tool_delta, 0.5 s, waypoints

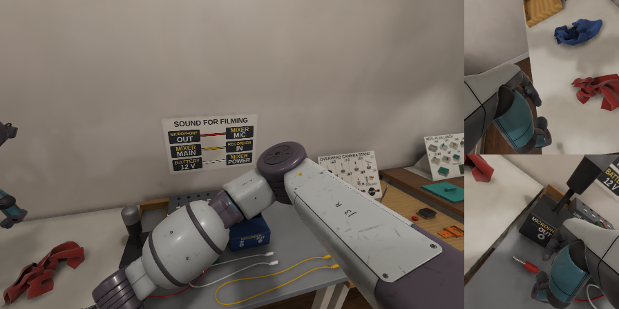R -281 638 340, -1 100 5, -23 -5 97, 12, tips 24 35 133, 26 81 135, 8 54 93. L -525 328 298, 22 97 12, 85 -25 46, 12, tips 24 -35 133, 26 -81 136, 9 -54 93. Base. Head -14 24. Camera 665, 0 41 91, 100 0 0

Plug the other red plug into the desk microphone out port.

R508500516492499514500t500499500i500501500m499500500 L500500500500500500499t500501500i500500500m500500500 B500500500
